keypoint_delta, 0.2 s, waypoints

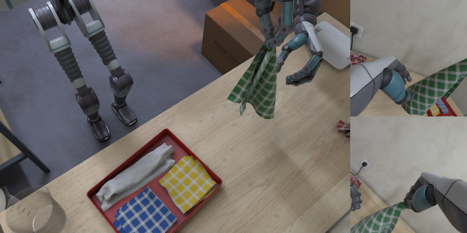R 219 503 495, 14 88 -45, 66 -42 -62, 0, tips 20 51 154, 30 65 155, 7 62 153. L 323 712 562, -70 41 -59, -64 0 77, 28, tips 21 -34 153, 30 -82 154, 6 -83 154. Base. Camera 1790, 0 87 50, 100 0 0

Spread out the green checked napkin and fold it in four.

R498506509505490480504487482t506536484i499475488m500492496 L500500500504500496498500503t500500500i500500500m500500500 B500500500
